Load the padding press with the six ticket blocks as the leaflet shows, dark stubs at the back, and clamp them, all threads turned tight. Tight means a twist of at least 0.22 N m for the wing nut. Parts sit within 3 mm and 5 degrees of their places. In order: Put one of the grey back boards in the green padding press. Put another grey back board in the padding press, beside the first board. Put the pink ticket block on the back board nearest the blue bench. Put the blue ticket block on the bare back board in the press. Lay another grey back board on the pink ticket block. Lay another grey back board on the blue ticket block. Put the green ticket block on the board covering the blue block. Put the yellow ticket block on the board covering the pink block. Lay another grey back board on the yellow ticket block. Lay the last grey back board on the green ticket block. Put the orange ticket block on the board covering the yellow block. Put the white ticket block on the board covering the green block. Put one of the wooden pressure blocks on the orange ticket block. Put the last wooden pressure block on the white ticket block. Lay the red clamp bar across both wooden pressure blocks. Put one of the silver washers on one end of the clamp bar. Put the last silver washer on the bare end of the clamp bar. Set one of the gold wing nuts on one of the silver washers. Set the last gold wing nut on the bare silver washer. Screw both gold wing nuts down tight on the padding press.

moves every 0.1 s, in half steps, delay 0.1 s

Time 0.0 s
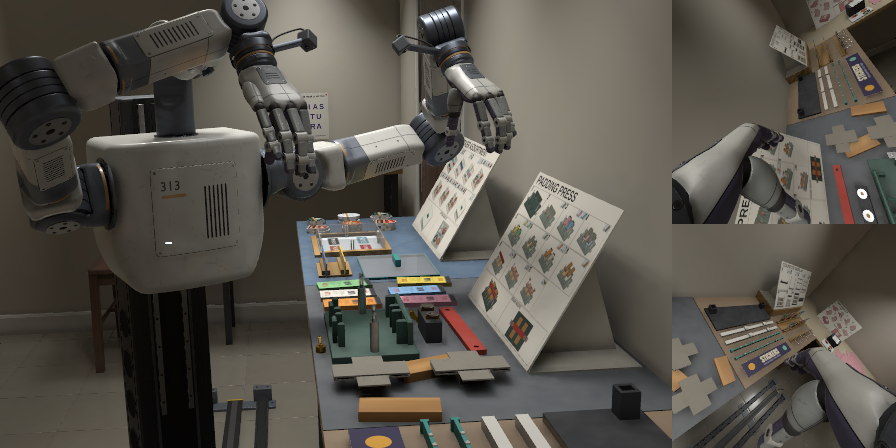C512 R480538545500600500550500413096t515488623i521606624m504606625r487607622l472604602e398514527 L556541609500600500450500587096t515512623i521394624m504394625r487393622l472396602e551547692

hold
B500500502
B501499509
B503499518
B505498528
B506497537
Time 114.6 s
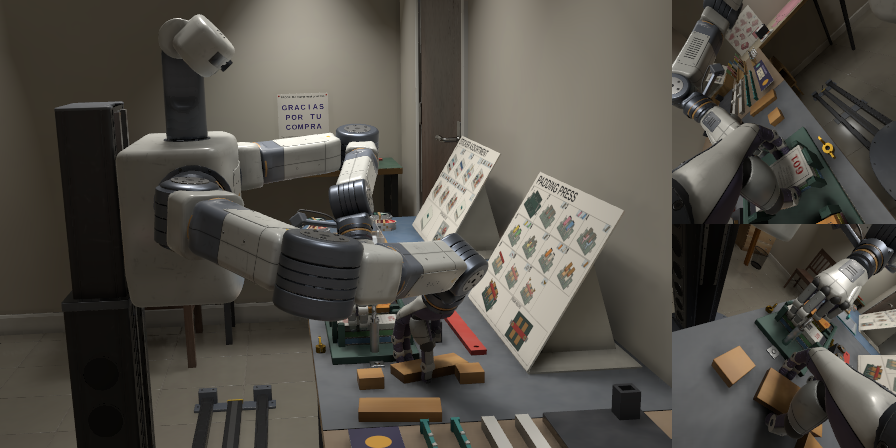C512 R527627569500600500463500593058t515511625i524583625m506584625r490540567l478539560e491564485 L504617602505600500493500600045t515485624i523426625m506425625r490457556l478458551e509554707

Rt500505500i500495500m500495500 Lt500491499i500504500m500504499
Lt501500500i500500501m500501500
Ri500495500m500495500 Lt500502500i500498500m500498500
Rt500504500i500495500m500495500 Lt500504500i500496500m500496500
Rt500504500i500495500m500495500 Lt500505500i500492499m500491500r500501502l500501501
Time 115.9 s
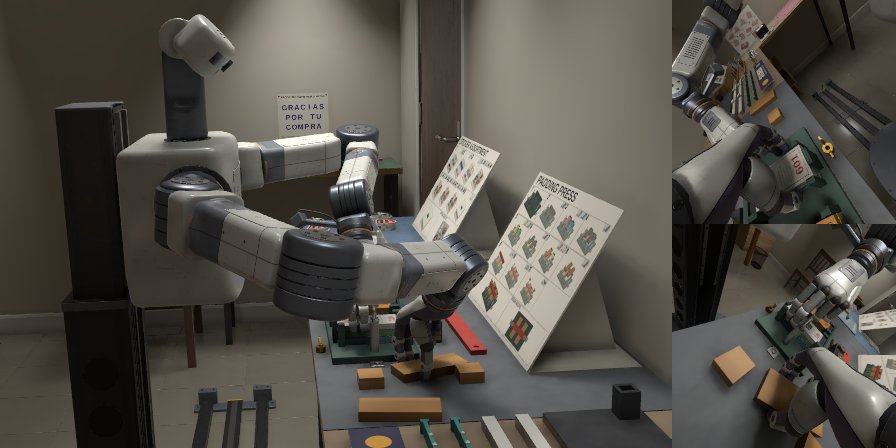C512 R527627569500600500463500593045t515517624i523576625m507577625r490540561l479539555e491564485 L504616603505600501493500600058t515490624i524417625m506417625r490459563l478461557e509553707

R500462502500502498500r500500497l500500498 L509434519500490500500r500500502e482456525
R498440506500504498500 L519440545500484502500r500500502e465462550
R495418510500508498500r500501497l500501498 L535464576498480502500l501500501e443482579
R488404525500512500500 L548488603498478504500e426504595
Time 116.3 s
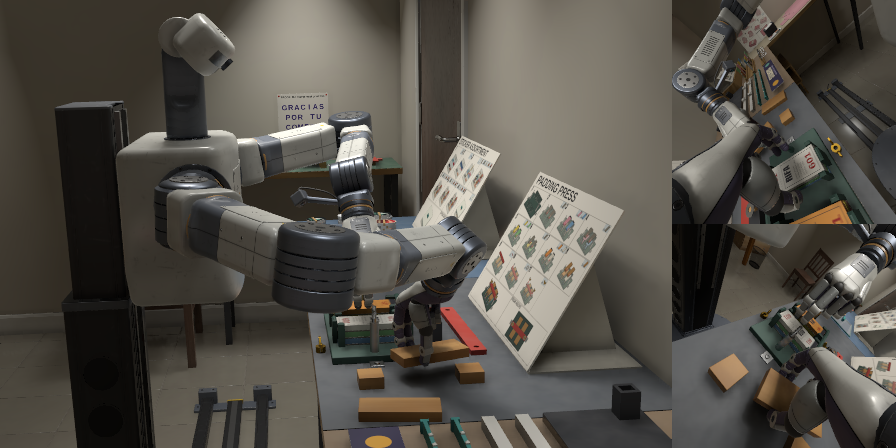C512 R527617570501600500465500594045t515516624i523576626m507577625r490540559l479540553e490560484 L508606610505600501485500599058t515490624i524417625m506417625r490459565l478461559e503546716

R481400545500512500500 L553498616500478504500e415510601
R472416568500512500500r500501499l500501499 L553500616500478502500
R462442586500512500500e536464528 L553502614500476502500
R456468599500514500500 L553500614500476502500
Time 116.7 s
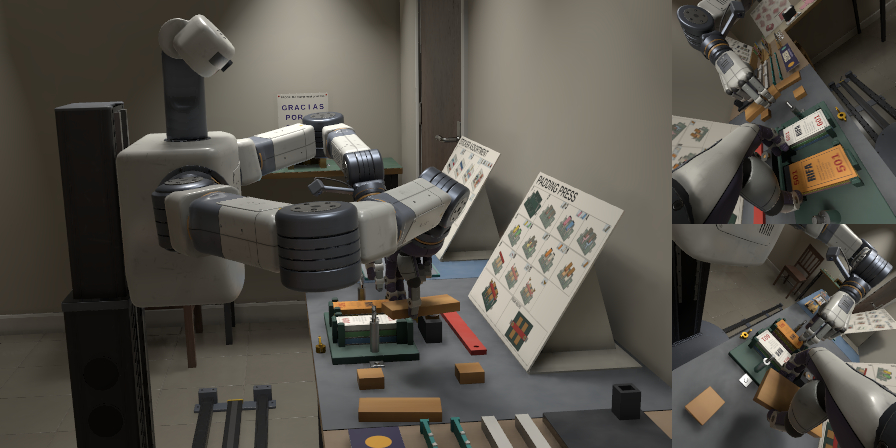C512 R522601581501600500473500596045t515516624i523576626m507577625r490541557l478541552e493554487 L518606631503600500470501595058t515490624i524417625m506417625r490459566l479461559e487549733

R453488605500514500500r499502499l500501499 L553500614500478502500
R453500609502514498500 L553500614500478502500
R451506611502514498500 L555502614500476502500
R453510609502512498500e565470582 L551504609500478502500e440508530
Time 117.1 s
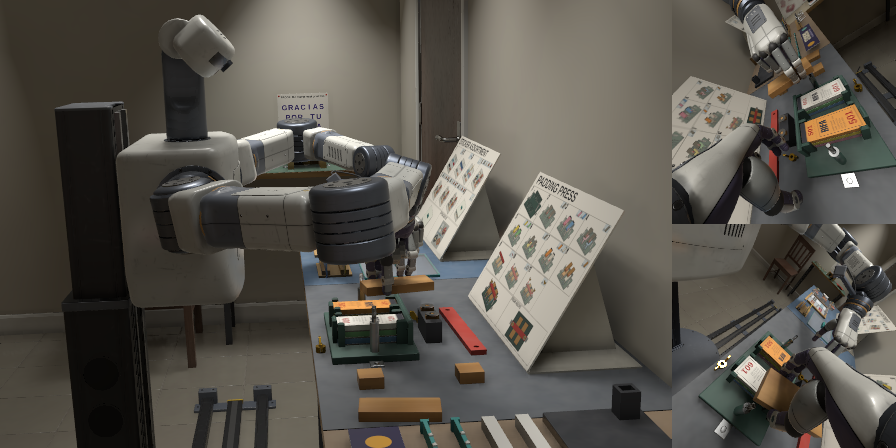C512 R514600601502600500482500598045t515516624i523576626m507577625r490543556l478542551e505549498 L527606653501600500456501590058t515490624i524417625m506417625r490459566l479461559e472553743

R453516609502512500500e566468596 L548506603502478502500
R455524601502512500500 L539510585502482502500
R458534590502512498500 L528514560500488502500
R470540566502510498500 L516514535500494500500
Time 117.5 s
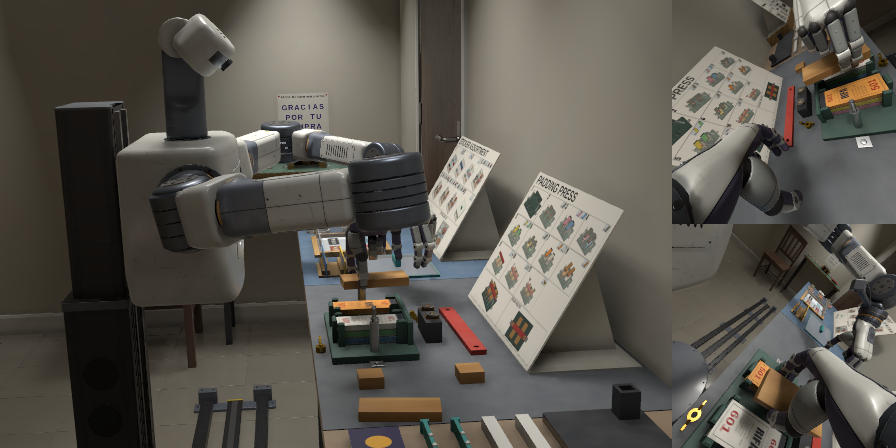C512 R505604621502600500489500599045t515516624i523576626m507577625r490543556l478542551e516544516 L535608669499600500446500584058t515490624i524417625m506417625r490459566l479461559e464554746

R483540541500508498500 L509510515500496500500
R495532518 L502506504
R500520504 L500504498
R500510500
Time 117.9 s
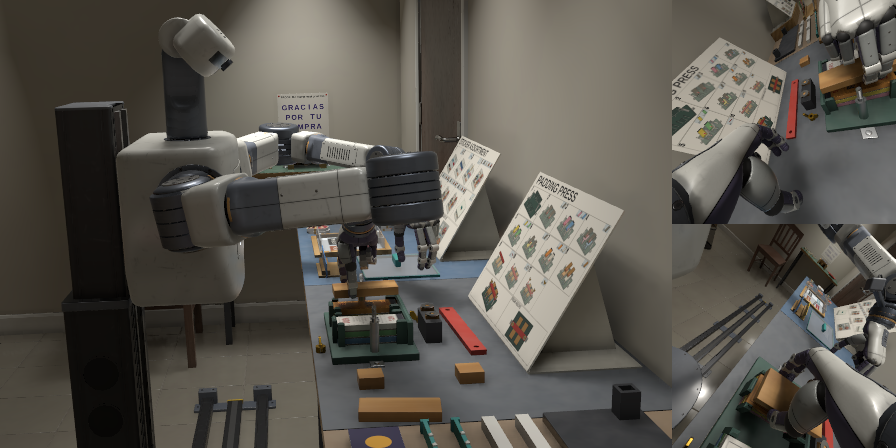C512 R503610626503600500493500600045t515516624i523576626m507577625r490543556l478542551e520546523 L536609671499600500445500583058t515490624i524417625m506417625r490459566l479461559e464555747

hold
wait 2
Li500499500m500501500
Lt500505501i498493501m499512496
Lt500513501i495485501m499530480
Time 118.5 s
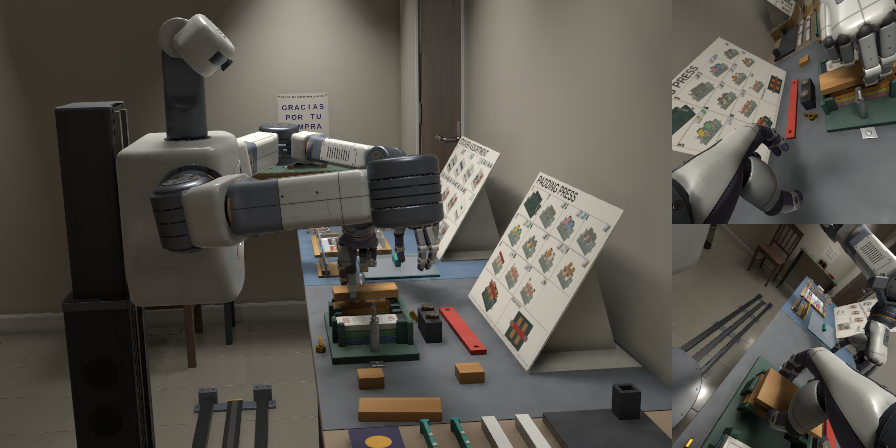C512 R503610626503600500493500600045t515516624i523576626m507577625r490543556l478542551e520547523 L536609671499600500445500583058t515490624i524416625m506417625r490459566l479461559e464555747

Lt500519499i494483499m500536462
Lt501517498i494486497m501526459
hold
hold
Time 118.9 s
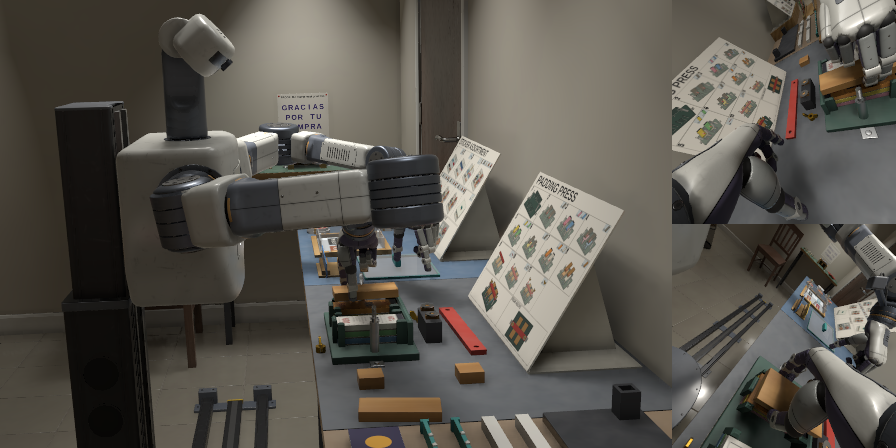C512 R503610626503600500493500600045t515516624i523576626m507577625r490543556l478542551e520547523 L536609671499600500445500583069t515510624i517397625m506455584r490459566l479461559e464555747

Lt500501500m500501494
Lm500500495
Lt500499500i500501500
R500502498502502504500 Lt500487502i499517499
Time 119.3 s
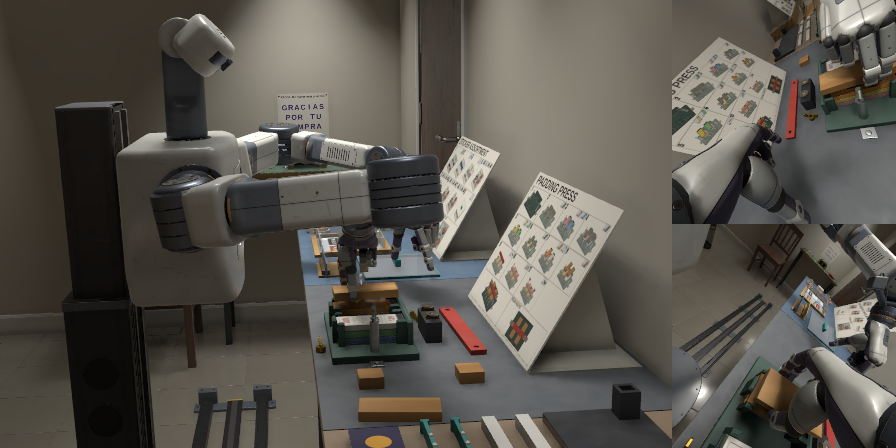C512 R503610626503600500493500600045t515516624i523576626m507577625r490543556l478542551e520547523 L536609671499600500445500583072t515513623i516395624m506457575r490459566l479461559e464555747

R498506498501502512500 Lt499486502i499518497
R498510498501502514500e499510492 Lt500486501i500516492
R500512500501500508500e500506498 Lt500493500i501513484
R502512500 Li501511487
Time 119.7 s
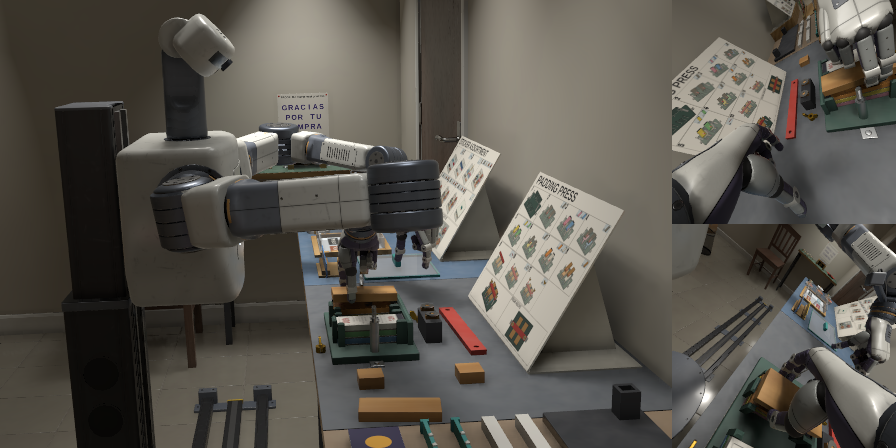C512 R502612626496600501494499600045t515516624i523576626m507577625r490543556l478542551e520548522 L536609671499600500445500583046t515497627i515416619m506456574r490459566l479461559e464555747

R500510500500500496500 Lt500500497i501510492
R500510498501500492500 Lt500495493i501508498
R498508500501500492500 Lt501489485i501505500
R500506500500500494500 Lt500489484i500503500
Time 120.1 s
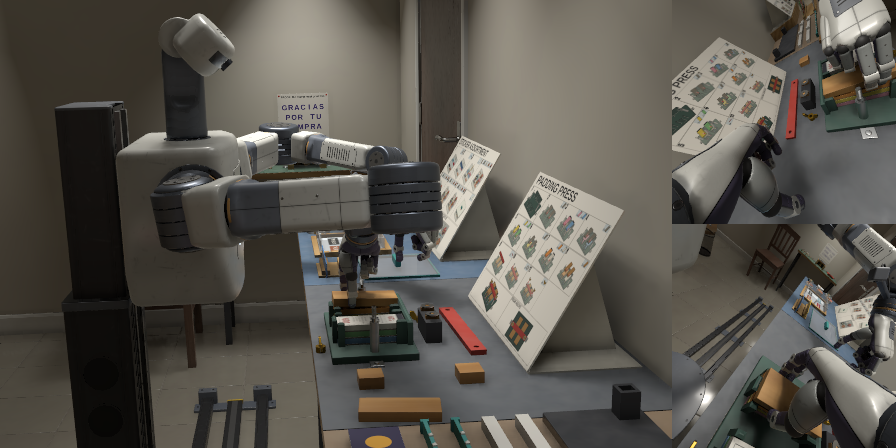C512 R502614626499600501494499600045t515516624i523576626m507577625r490543556l478542551e520549522 L536609671499600500445500583035t516493621i517429608m506456574r490459566l479461559e464554747

R498504500500500496500 Lt500491488i500501500
R500502500 Lt501491495
R498500500500500498500 Lt500499501i500502500
R500500500 Lt500499500i501505499m500500499r500500499l500500499
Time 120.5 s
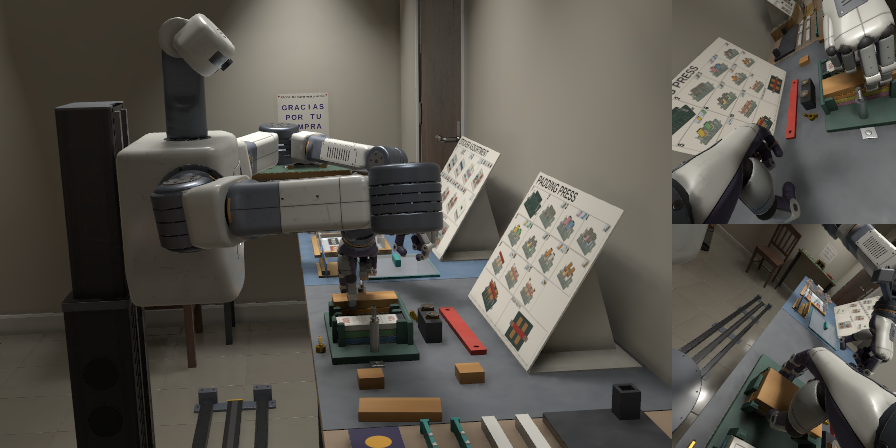C512 R502614626501600502494498600045t515516624i523576626m507577625r490543556l478542551e520549522 L536609671499600500445500583021t516480607i517430608m506457574r490459566l479461559e464555747

Lt500497499i500499500m500500501r500500501l500500501
Lt501496498i500499500m500500501
R500500500t501512499i500493499m499494499 Lt501496499m500500501r500500501l500500501
Rt500504500i500498500m500498500 Li500499500
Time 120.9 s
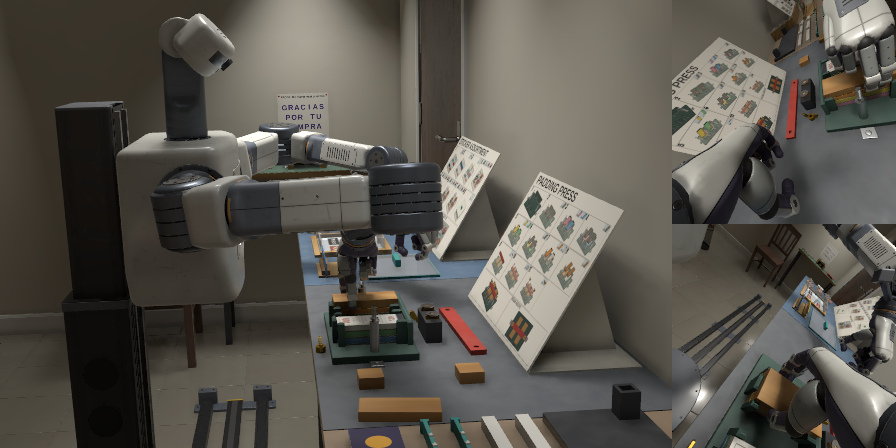C512 R502614626502600501494499600045t515516624i523576626m507577625r490543556l478542551e520549522 L536609671499600500445500583018t517477606i517431608m506457575r490459566l479461560e464555747

Rt500499500i500501500m500501500
Rt500497500i500504500m500504500
Rt500495500i500506500m500505500
Rt500494500i500506500m500506500r500498503l500499501
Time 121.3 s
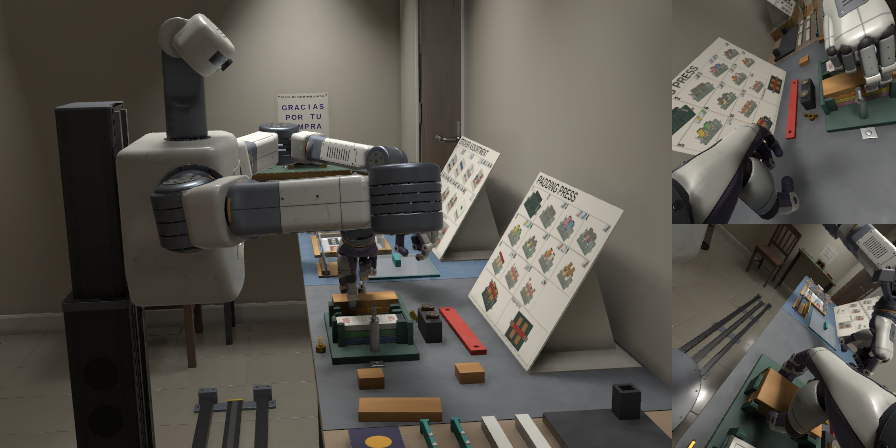C512 R502614626502600501494499600052t515513624i524580626m506580626r490543556l478542551e520549522 L536609671499600500445500583017t517476606i517430608m506457575r490459566l479461560e464554747

Rt500497500m500503500r500498506l501498505
Ri500501500r500499505l500498504
R500496500r500500503l501498506
R500484500r500500502
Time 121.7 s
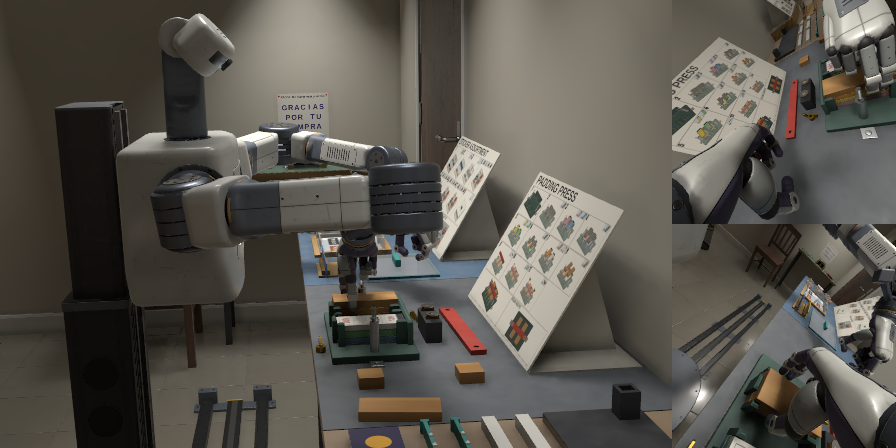C512 R502614626502600501494499600059t515510624i524583626m506583626r490541561l478539556e520549522 L536609671499600500445500583017t517476606i517430608m506457575r490459566l479461560e464555747

R500466496r500500502l501500504
R502444476r500500502l501500502
R505434450500502500500r500500502
R509444418500504502500r500500502l500500501
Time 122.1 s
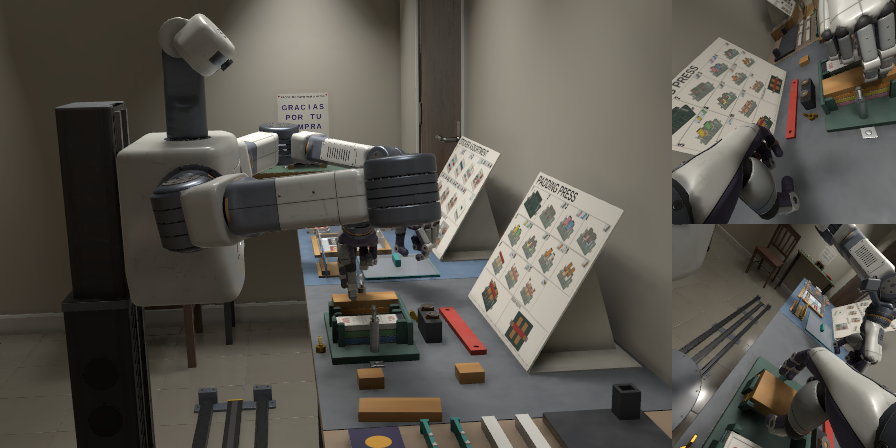C512 R503606622502600502494499600059t515510624i524583626m506583626r490541564l479539559e517544516 L536609671499600499445500583017t517476606i517430608m506457575r490459566l479461560e464555747

R511462394500504502500e425492387
R514478379500504502500
R514490375498504502500r500499501
R514498377498504502500
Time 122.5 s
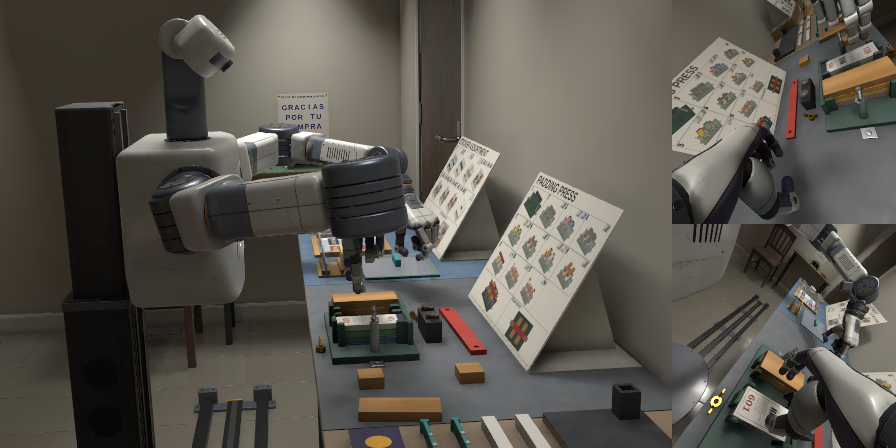C512 R505600601502600502497498600058t515510624i524583626m506583626r490541565l478539560e501545494 L536609671499600500445500583017t517476606i517430608m506457575r490459566l479461560e464555747

R514502377498504502500
R514506375498506502500e377530416
R514508375
R514512375498504500500
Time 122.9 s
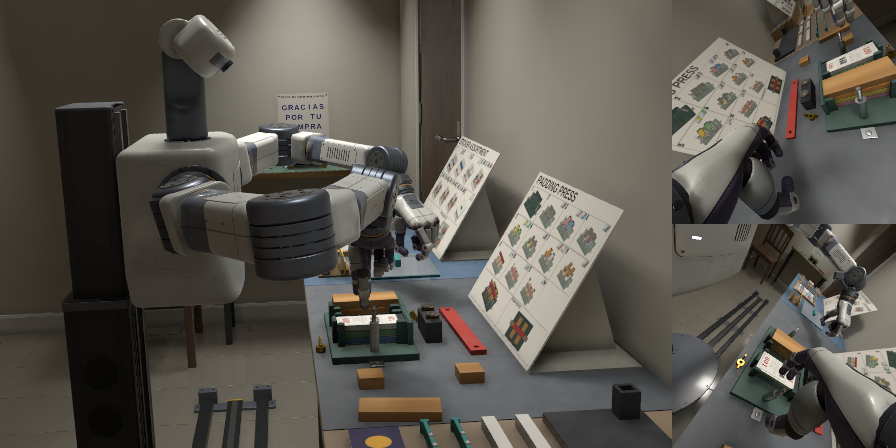C512 R508601578501600501500499600058t515510624i524583626m506583626r490540566l478539560e478552478 L536609671499600500445500583017t517476606i517430608m506457575r490459566l479461560e464555747

R514514377498504502500
R514520377498504502500
R514526377498504502500
R514536379498504500500
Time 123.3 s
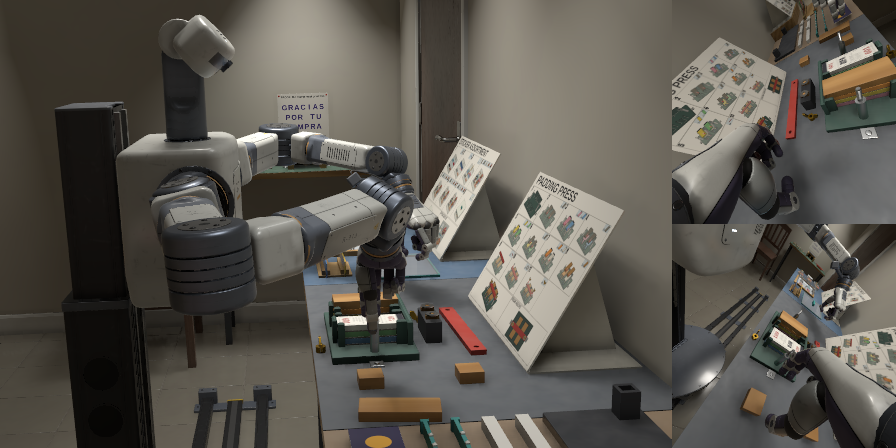C512 R510604555501600501503499600058t515510624i524583626m506583626r490540566l478539560e457558471 L536609671499600500445500583017t517476606i517430608m506457575r490459566l479461560e464555747

R513544385498506502500
R512558405
R509566424498504502500
R505562454
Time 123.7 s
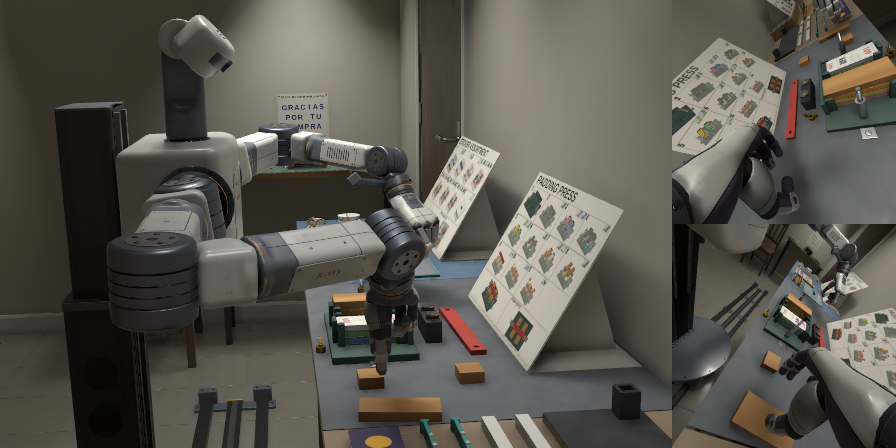C512 R512614536500600501506499600058t515510624i524583626m506583626r490540566l478539560e445560469 L536609671499600500445500583017t517476606i517430608m506457575r490459566l479461560e464555747

R503548478498502500500
R502530494
R500516500
hold
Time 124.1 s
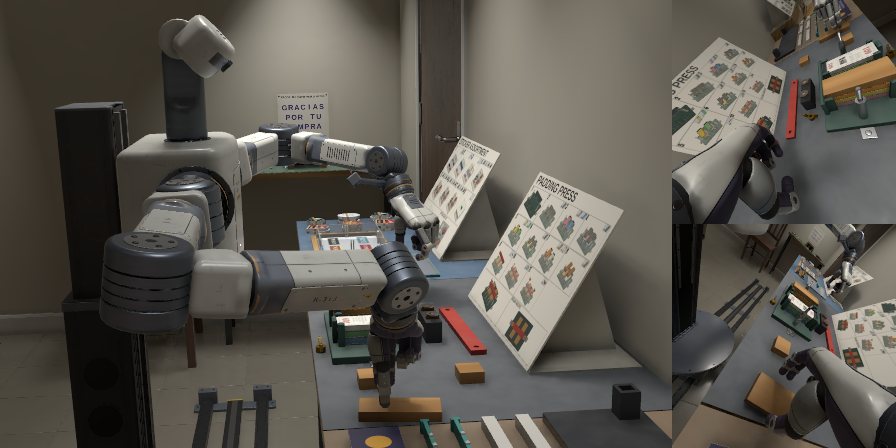C512 R513621533500600500507500600058t515510624i524583626m506583626r490540566l478539560e445560469 L536609671499600500445500583017t517476606i517430608m506457575r490459566l479461560e464555747

hold
hold
R500512500
R500524502
R500532502
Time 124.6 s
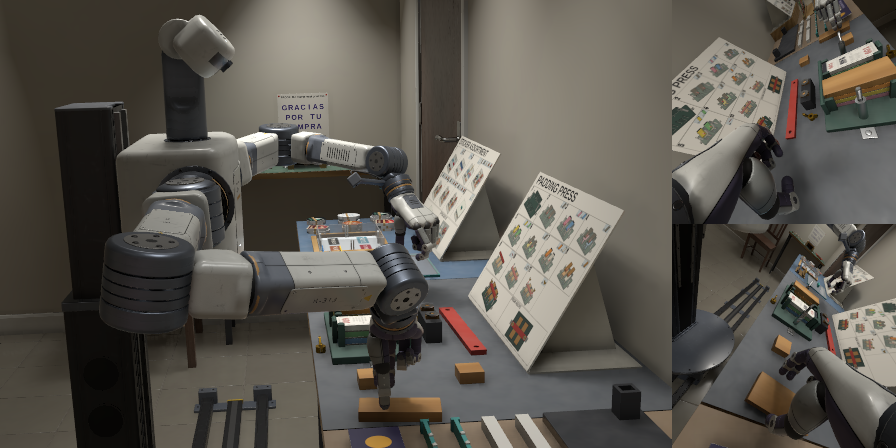C512 R512622533500600500507500600058t515510624i524583626m506583626r490540566l478539560e445560469 L536609671499600500445500583017t517476606i517430608m506457575r490459566l479461560e464555747

R500530502
R500520500
R500514500500502498500
hold
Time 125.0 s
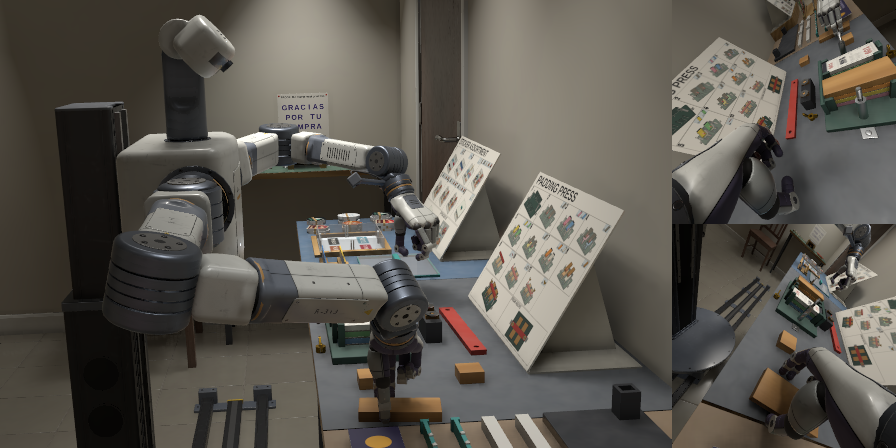C512 R512627533500600500507500600058t515510624i524583626m506583626r490540566l478539560e446560469 L536609671499600500445500583017t517476606i517430608m506457575r490459566l479461560e464555747

hold
hold
Rt500505500i500495500m500495500
hold
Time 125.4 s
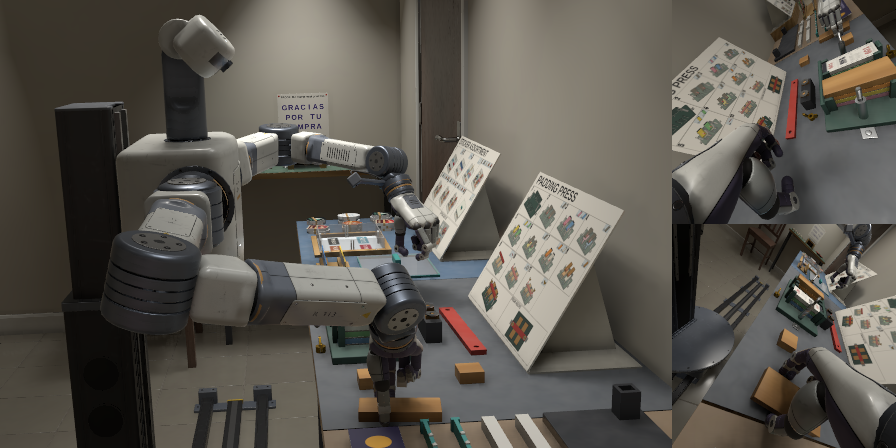C512 R512627533500600500507500600057t515511624i524582626m506583626r490540566l478539560e446560469 L536609671499600500445500583017t517476606i517430608m506457575r490459566l479461560e464555747

Rt500505500m500495500
Rt500504500i500495500m500494500
Rt500504500i500494500m500494500
Rt500499500m500499500
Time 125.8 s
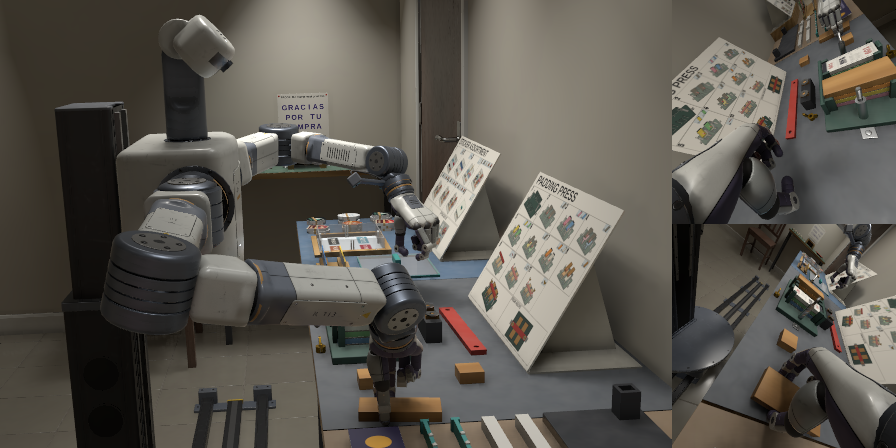C512 R512627533500600500507500600047t515514625i524577626m506577626r490540566l478539560e446560469 L536609671499600500445500583017t517476606i517430608m506457575r490459566l479461560e464555747

Rt500505499i500499499m500498499
Rt501512498i499497499m500496498r500501498l501500498
Rt502520497i499494499m500493498r500500497l501500497
Ri499492499m500492498
